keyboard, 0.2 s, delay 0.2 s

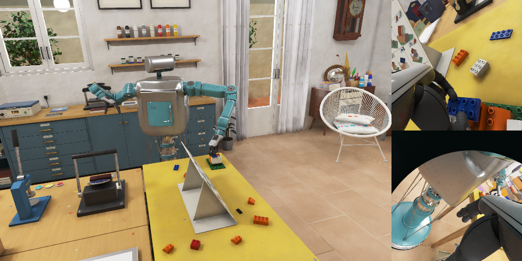R -688 465 1881, 0 100 -1, 99 0 -13, 96, tips 15 -12 123, 21 106 124, 4 106 125. L 84 680 1461, -1 100 2, 56 -1 83, 16, tips 17 -25 108, 17 -66 108, 7 -45 63. Base. Camera 756, -2 33 95, 100 5 0

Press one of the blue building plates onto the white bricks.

L> f3 x15
